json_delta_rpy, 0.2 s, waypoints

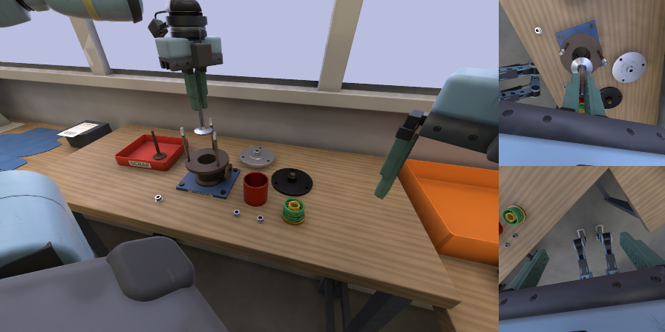R 432 17 207, 0 0 -100, 0 -100 0, 110. L 426 447 215, 0 0 -100, 100 1 0, 9. Camera 203 63 357, 57 58 -58, 71 -70 0

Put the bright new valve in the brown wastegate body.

{"right": {"position": {"x": 0.2, "y": 0.0, "z": 0.0}}, "left": {"position": {"x": -0.2, "y": -0.2, "z": -34.3}, "rotation": {"roll": -0.2, "pitch": 0.0, "yaw": 0.0}, "grip": 0.00}}
